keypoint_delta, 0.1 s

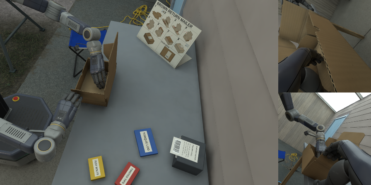R -184 760 508, 16 66 73, 13 -75 65, 66, tips 15 6 124, 21 88 125, 4 87 125, -12 87 122, -28 90 109. L -73 830 728, 45 89 -8, 11 4 99, 89, tips 8 6 124, 17 -98 125, 4 -98 125, -12 -98 122, -28 -99 105. Base. Camera 1663, 12 77 62, 99 -15 0

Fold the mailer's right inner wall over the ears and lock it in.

R518496504486505497475499506t500500500i500502500m500500500l500500500 L501513500495500498495504507t506499501i505502501m500500500r500500500l500501500 B500500500
